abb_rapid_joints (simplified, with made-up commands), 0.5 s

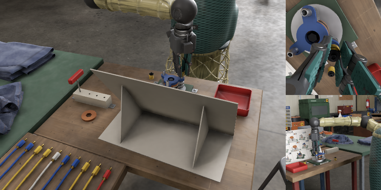R joints 107 20 87 93 106 92 -145, 724 81 117, 0 0 -100, -62 79 0, 18. Torso joints 426. Camera 1534 289 658, -71 -34 -62, -38 92 -7
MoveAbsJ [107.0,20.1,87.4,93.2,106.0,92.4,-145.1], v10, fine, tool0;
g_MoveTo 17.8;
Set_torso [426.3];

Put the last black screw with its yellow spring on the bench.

MoveAbsJ [112.2,18.7,84.8,93.0,110.9,91.0,-105.6], v100, fine, tool0;
g_MoveTo 0.0;
